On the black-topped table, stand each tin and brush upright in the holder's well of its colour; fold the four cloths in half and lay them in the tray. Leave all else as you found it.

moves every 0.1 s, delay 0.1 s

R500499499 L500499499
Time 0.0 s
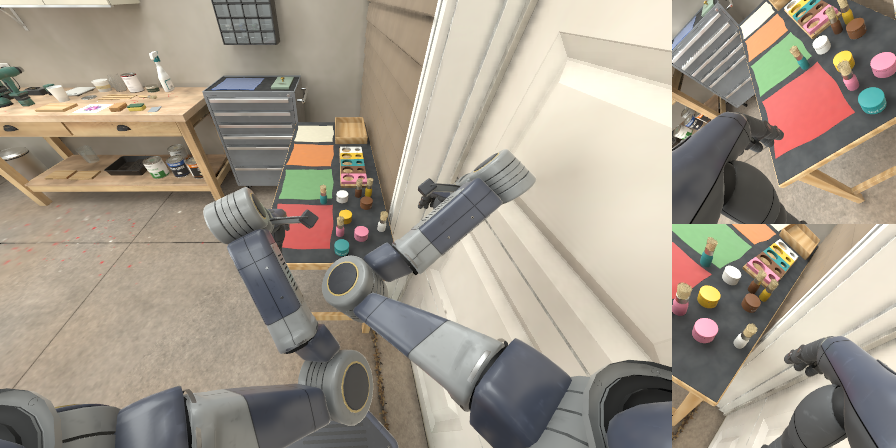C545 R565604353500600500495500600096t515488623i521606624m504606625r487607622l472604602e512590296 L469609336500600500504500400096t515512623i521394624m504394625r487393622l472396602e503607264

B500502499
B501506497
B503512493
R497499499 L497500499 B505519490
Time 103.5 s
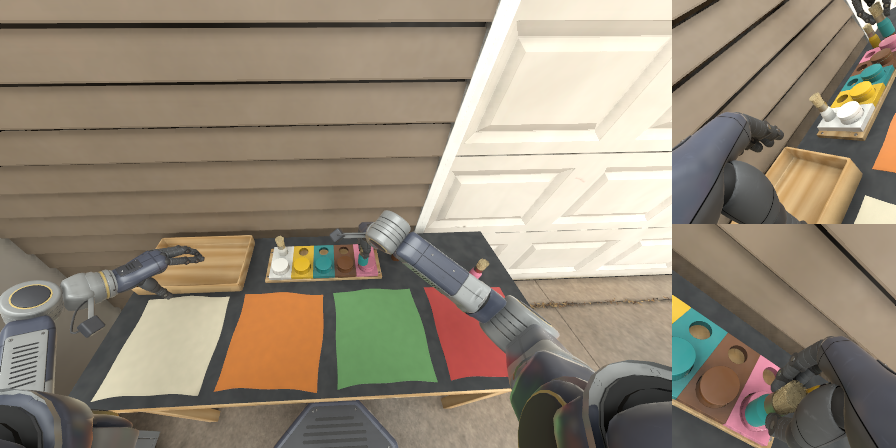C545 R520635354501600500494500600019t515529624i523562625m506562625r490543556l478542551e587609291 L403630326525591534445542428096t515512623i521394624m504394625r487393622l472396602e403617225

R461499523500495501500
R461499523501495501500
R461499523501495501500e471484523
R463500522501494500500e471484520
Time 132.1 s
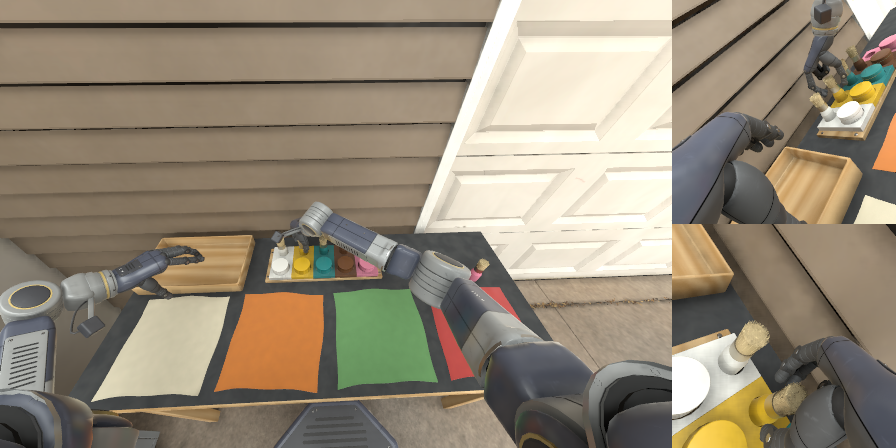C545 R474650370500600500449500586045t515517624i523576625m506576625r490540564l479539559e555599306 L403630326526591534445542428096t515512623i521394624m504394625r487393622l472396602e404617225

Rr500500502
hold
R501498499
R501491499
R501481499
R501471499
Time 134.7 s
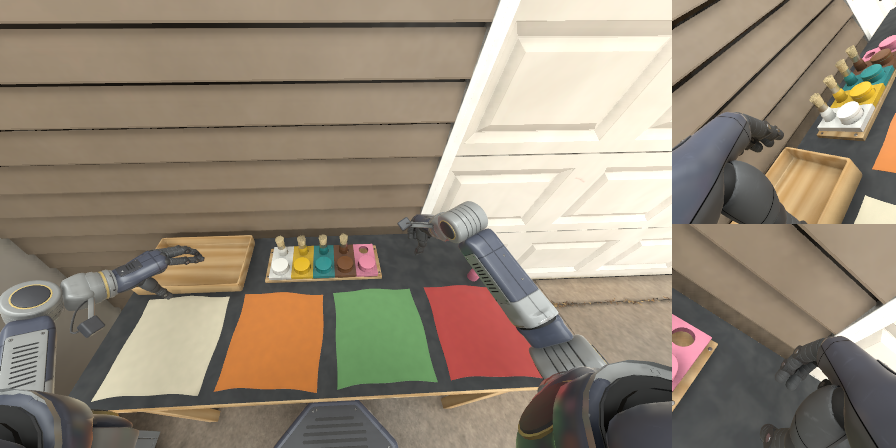C545 R566632356500600500503500600045t515517624i523576625m506576625r490540566l478539559e604611270 L403630326525591534445542428096t515512623i521394624m504394625r487393622l472396602e403617225

R551500492500509500500e508501479
R551501492500508499500e507500480
R552501492500508499500e507499482
R551500492500509500500e506498484
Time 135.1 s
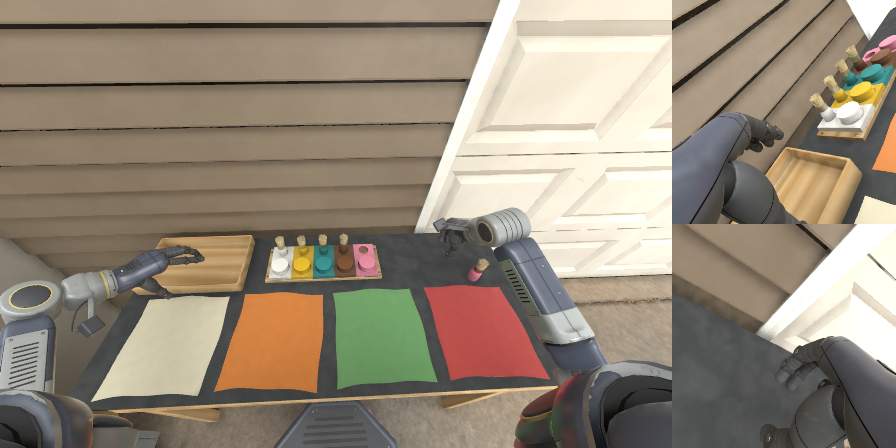C545 R588632353500600500516500599045t515517624i523576625m506576625r490540566l478539559e609611260 L403630326525591534445542428096t515512623i521394624m504394625r487393622l472396602e403617225

R551500492500509500500e506497486
R552501492500509500500e506496488
R549504493500509500500e504497490
R535518495500506499500e498504490
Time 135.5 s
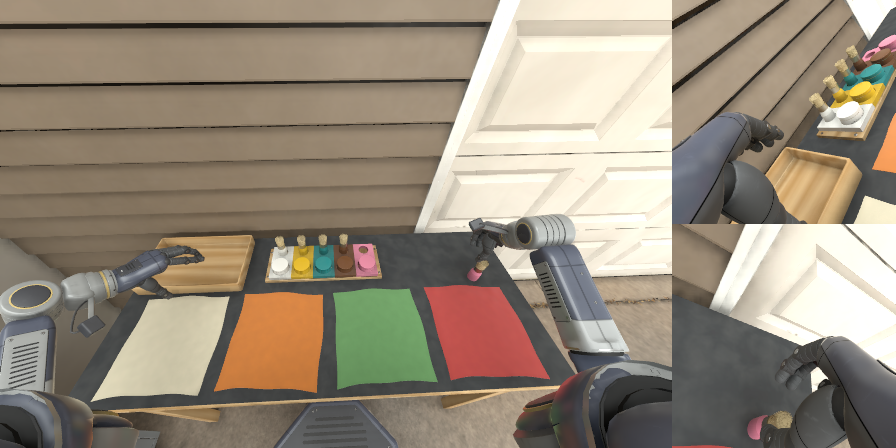C545 R611633350499600500529500596045t515517624i523576625m506576625r490540566l478539559e611610253 L403630326525591534445542428096t515512623i521394624m504394625r487393622l472396602e403617225

R519534496e491511490
R507538498500501500500e488514492
R501533499e489512495
R500525499
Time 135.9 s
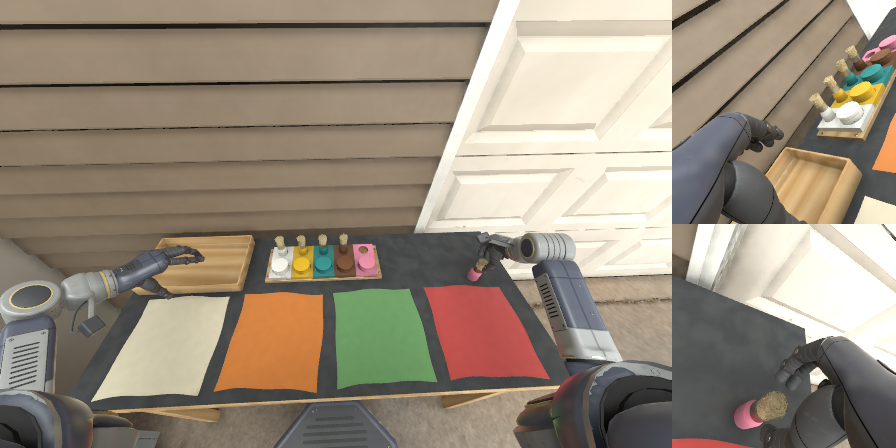C545 R618647349499600500533501594045t515517624i523576625m506576625r490540566l478539559e608614249 L403630326525591534445542428096t515512623i521394624m504394625r487393622l472396602e403617225

R500516499
R500508499
hold
hold
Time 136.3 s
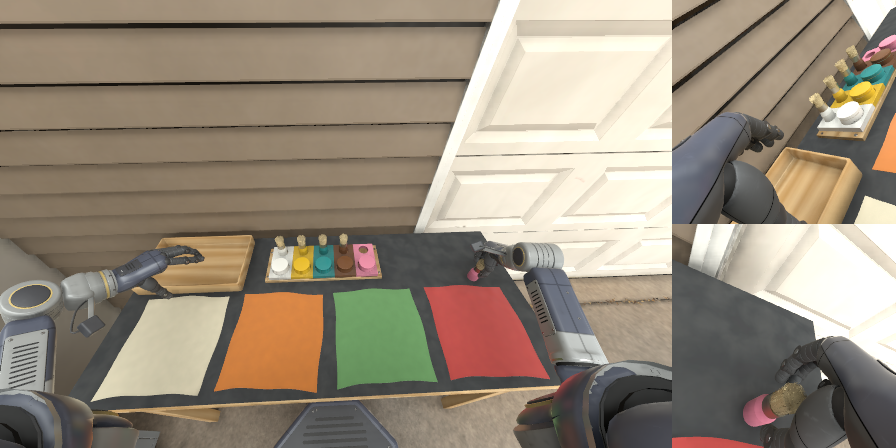C545 R618653349500600500533500594045t515517624i523576625m506576625r490540566l478539559e606616248 L403630326525591534445542428096t515512623i521394624m504394625r487393622l472396602e403617225

R499499499
Rt500504500i500496500m500496500
Rt500505500m500495500
R499500499i500496500m500495500
Rt500504500i500496500m500495500
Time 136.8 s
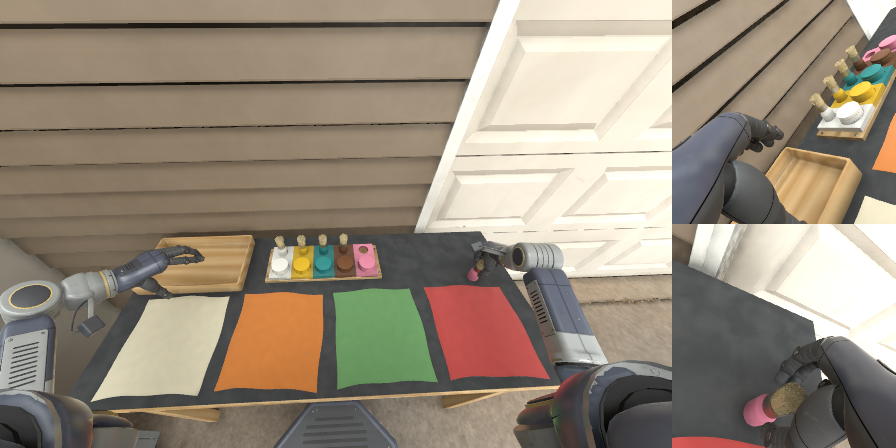C545 R618653349500600500533500594037t515520624i523573625m506572625r490540566l478539559e606617248 L403630326525591534445542428096t515512623i521394624m504394625r487393622l472396602e403617225

R499499499t500504500i500496500m500495500
Ri500496500m500495500
Rt500504500i500496500m500495500
Rt499504500i500496500m500495500
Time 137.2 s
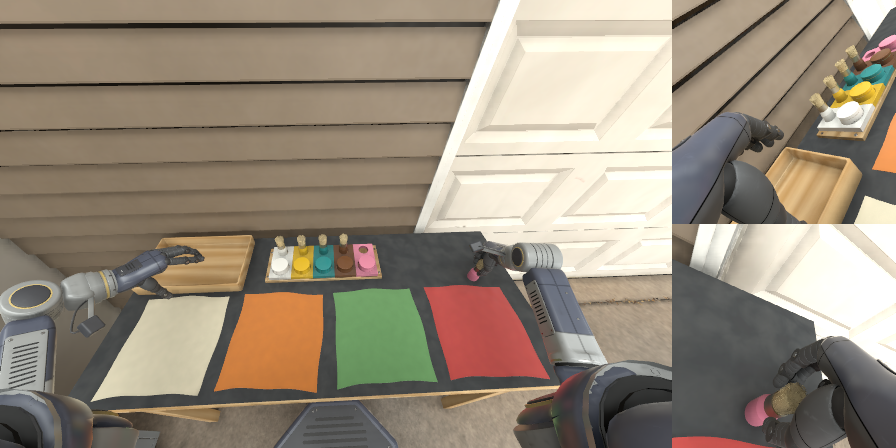C545 R618653349500600500533500594029t516524624i523569625m506567625r490540566l478539559e606617248 L403630326525591534445542428096t515512623i521394624m504394625r487393622l472396602e403617225

Rt499504500i500496500m500495500
Rt500504500i500496500m500497500
Rt500499500i500496500m500500499
Ri500495500m500500499
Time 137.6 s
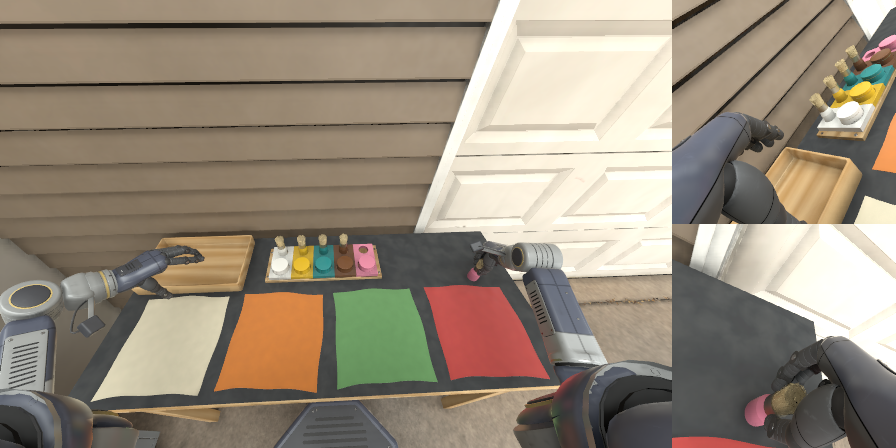C545 R618653349500600500533500594022t515527625i523563625m506563626r490540566l478539559e606617248 L403630326525591534445542428096t515512623i521394624m504394625r487393622l472396602e403617225

Rt500504499i500499500m500497499
Rt501511498i500499499m500495499r500500499l500500499
Rt501512498r500500497l501500497
Ri499497499m500494498
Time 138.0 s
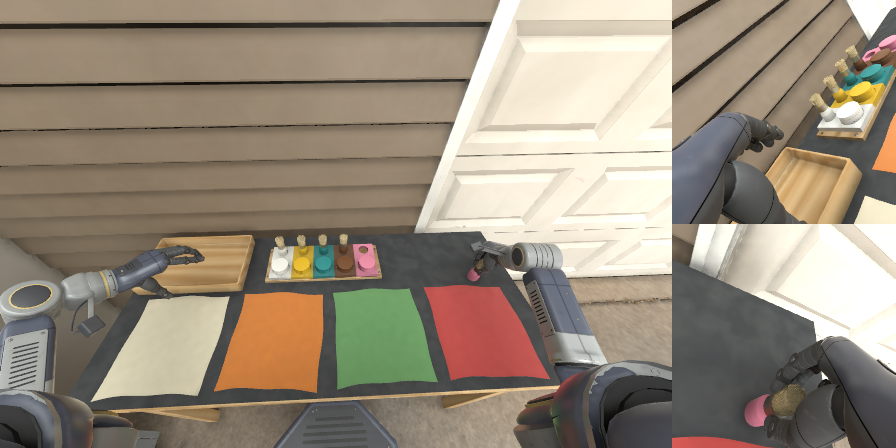C545 R618653349500600500533500594021t515527624i524562625m506563625r490540566l478539559e606617248 L403630326525591534445542428096t515512623i521394624m504394625r487393622l472396602e403617225

Rt500510498i499495499r500500497
R500498499r500500497l500500498
R500492499m499493497l500500498
R500483499t501511497r500500497l500501498
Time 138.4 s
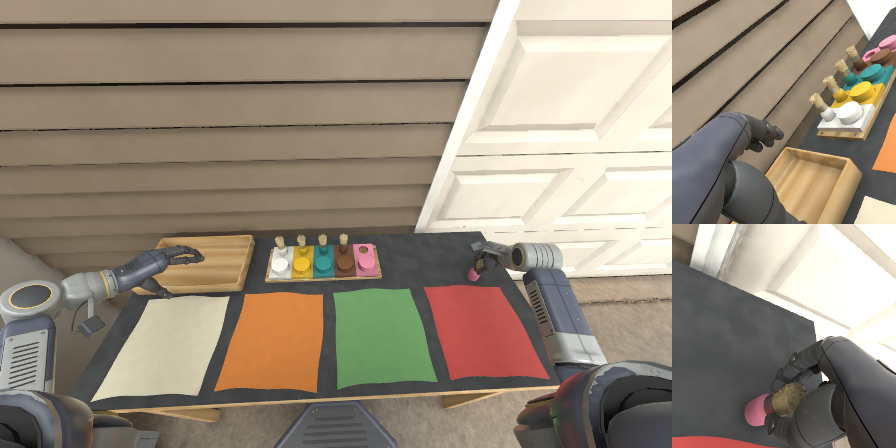C545 R618653349500600500533500594020t515528625i524562625m507563626r491540562l479540556e606617248 L403630326525591534445542428096t515512623i521394624m504394625r487393622l472396602e403617225

R499474499
R497469501m500494498r500501497l500501498
R485472505500498500500e509489511
R471479509500497500500e506491515
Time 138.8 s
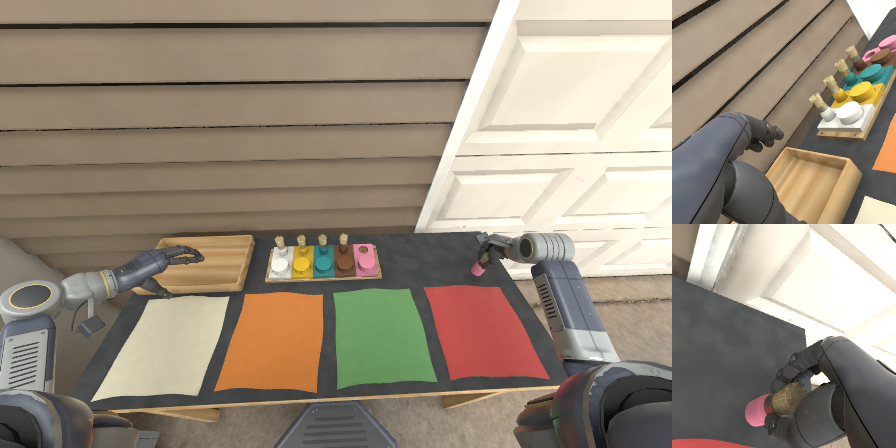C545 R617643350500600500533500594019t515528624i524562625m506563625r491540559l479541554e608614250 L403630326525591534445542428096t515512623i521394624m504394625r487393622l472396602e403617225

R461489513500496500500r499501498l500501498e500496518
R456496515500496500500e496499521
R454499515500496500500e494500522
R455499514500496500500t500510497r500502499e494499523
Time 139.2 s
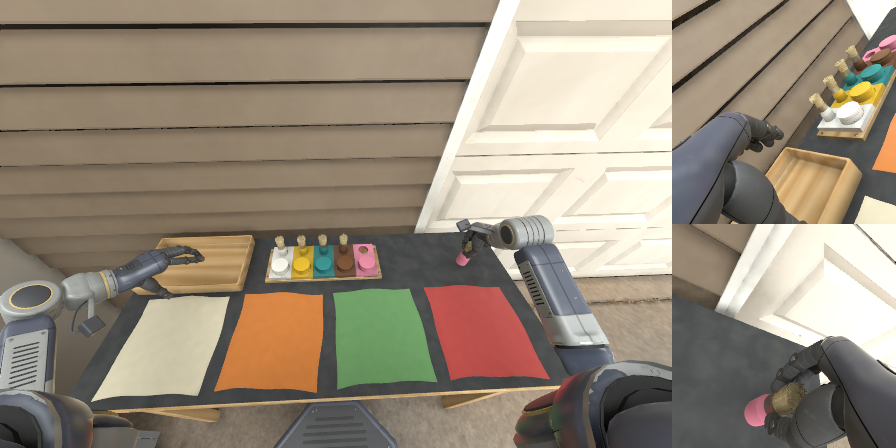C545 R602637355500600500528500596019t515528624i524562625m506563626r490542556l478542551e609612257 L403630326525591534445542428096t515512623i521394624m504394625r487393622l472396602e403617225

R456499514500496500500e493498524
R456499514500495500500e492497525
R455499514500495500500e490496526
R455499515501495500500e489496527
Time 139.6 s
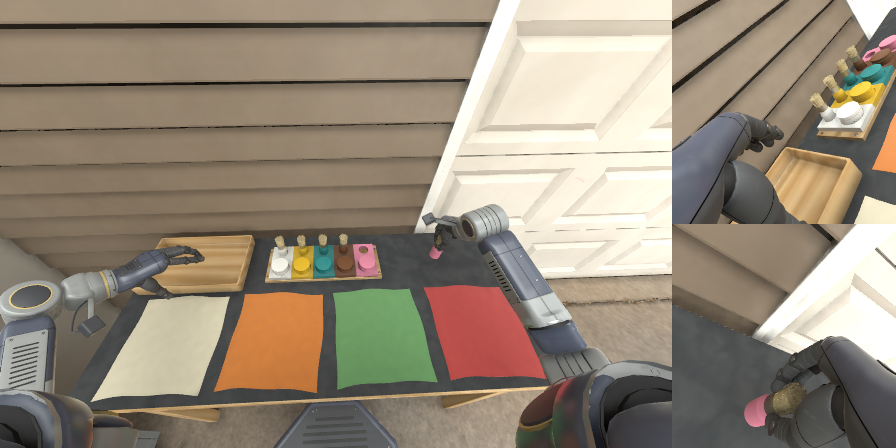C545 R582637361500600500522500598019t515528624i524562625m506563626r490543555l478542551e606611267 L403630326525591534445542428096t515512623i521394624m504394625r487393622l472396602e403617225

R456499515501495500500e488495527
R456499514500496501500e486494528
R455498513500496501500e484493528
R455499513501495500500e482493527
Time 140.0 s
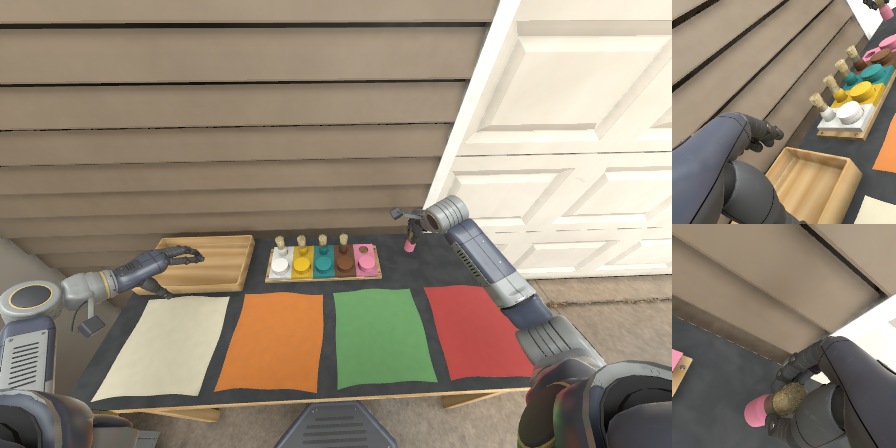C545 R562637368500600500515500599019t515528624i524562625m506563626r490543555l478542551e600609279 L403630326525591534445542428096t515512623i521394624m504394625r487393622l472396602e403617225

R455499510501495500500e480494525
R455499507500496500500e479494524
R455499503500497501500e479495521
R458501500501497501500e480497517
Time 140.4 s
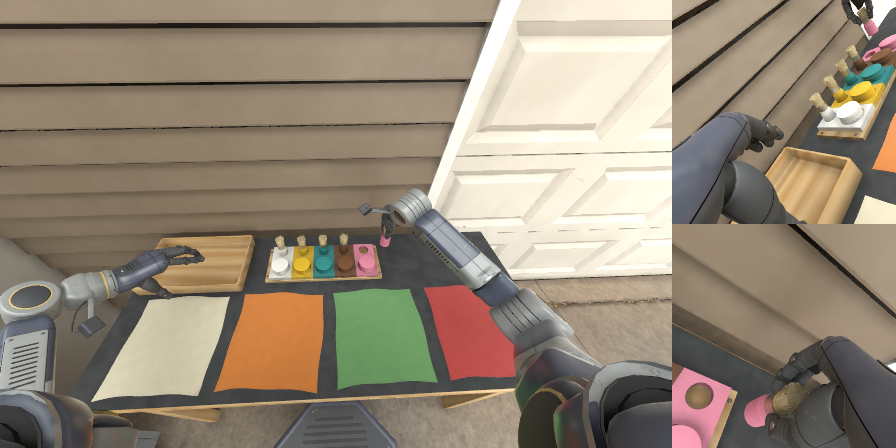C545 R542637373500600500508500600019t515528624i524562625m506563626r490543555l478542551e592606290 L403630326525591534445542428096t515512623i521394624m504394625r487393622l472396602e403617225

R470508498501497500500
R483515498
R493516499
R498514499
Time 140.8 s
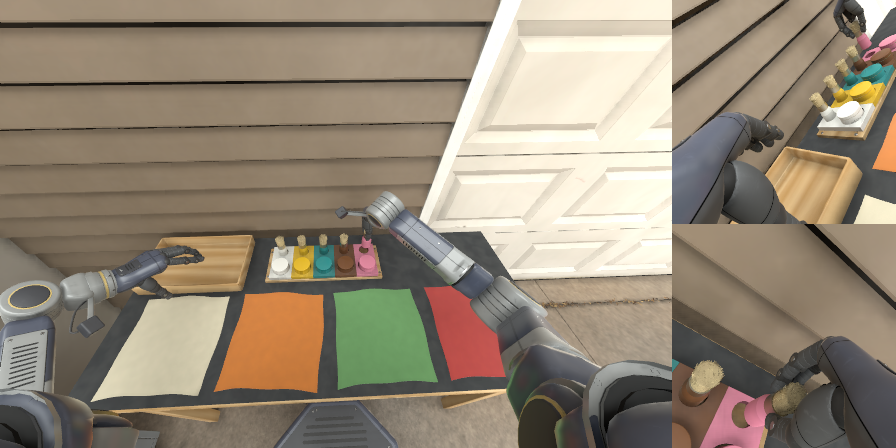C545 R528640373500600500504500600019t515528624i524562625m506563626r490543555l478542551e585606295 L403630326526591534445542428096t515512623i521394624m504394625r487393622l472396602e403617225

R501508499
hold
R501499499t501510498m500493497
hold
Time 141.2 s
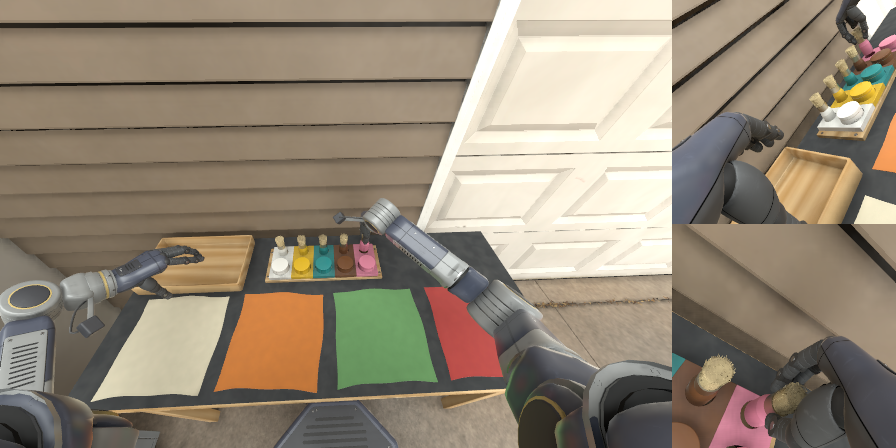C545 R528644373500600500504500600019t515528624i524562625m506563626r490543555l478542551e584607294 L403630326525591534445542428096t515512623i521394624m504394625r487393622l472396602e403617225

hold
R501501499
R500504499
R500505499
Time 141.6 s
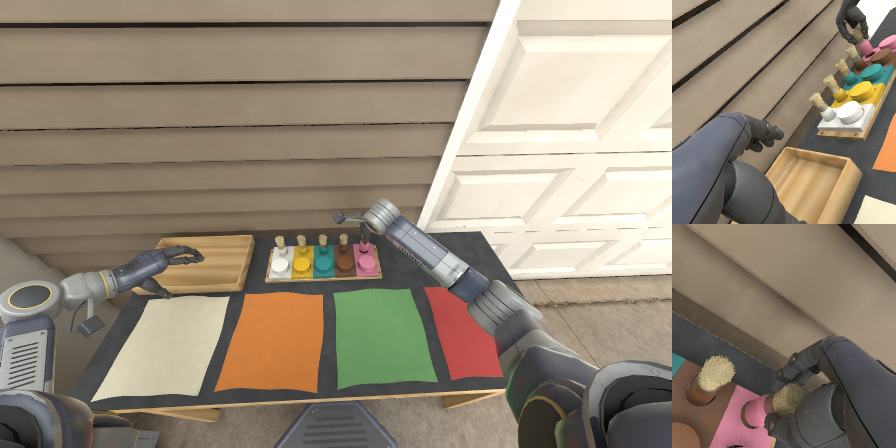C545 R527644373500600500504500600019t515528624i524562625m506563625r490543555l478542551e584607294 L403630326525591534445542428096t515512623i521394624m504394625r487393622l472396602e403617225

R501504499
R501503499
R501503499
R501503499
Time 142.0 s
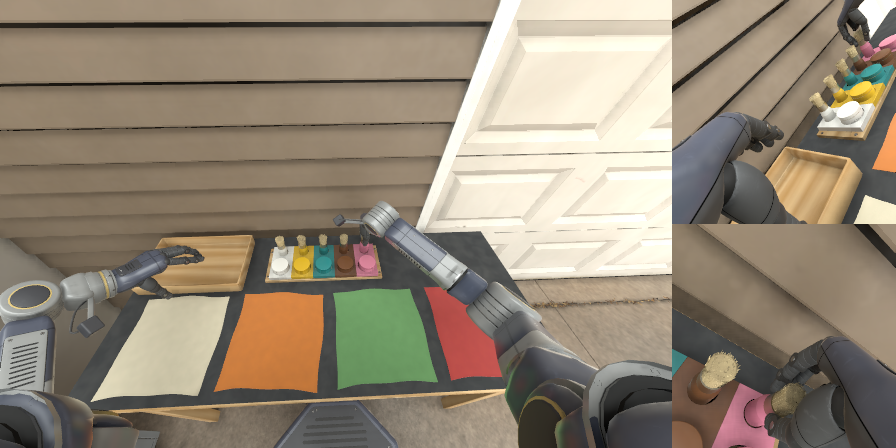C545 R527647373500600500504500600019t515528624i524562625m506563625r490543555l478542551e584608293 L403630326526591534445542428096t515512623i521394624m504394625r487393622l472396602e403617225

R501503499
R501503499
R501504499
R501504499
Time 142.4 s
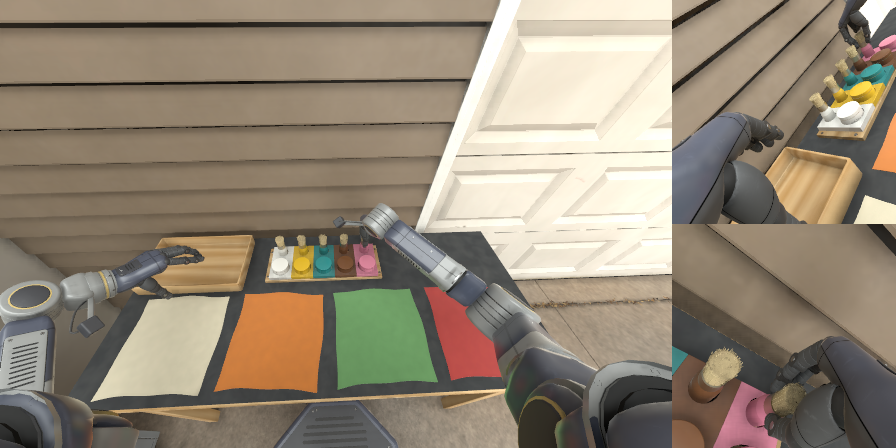C545 R527648373500600500504500600019t515528624i524562625m506563625r490543555l478542551e584609292 L403630326525591534445542428096t515512623i521394624m504394625r487393622l472396602e403617225

R501503499
hold
R500500499
hold
